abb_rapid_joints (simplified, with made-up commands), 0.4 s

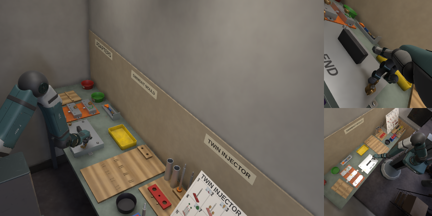R joints 61 41 129 -45 5, 327 -446 54, 19 -24 -95, 40 -87 30, 0, tips 54 86 90, 22 44 123, 6 44 75. Torso joints 628. Base. Camera -711 -75 1069, 63 -53 -57, -58 -81 12
MoveAbsJ [61.1,41.4,129.0,-44.8,4.9], v10, fine, tool0;
g_MoveTo 0.0;
Set_thumb [54.2,86.1,90.1];
Set_index [21.6,43.9,123.3];
Set_middle [6.0,43.6,74.6];
Set_torso [628.4];
Set_base [0.0,0.0,0.0];

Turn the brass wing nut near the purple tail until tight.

MoveAbsJ [61.6,41.4,129.3,-45.1,4.9], v10, fine, tool0;
Set_thumb [30.3,45.7,79.9];
Set_index [15.9,34.2,118.1];
Set_middle [6.0,43.7,75.1];
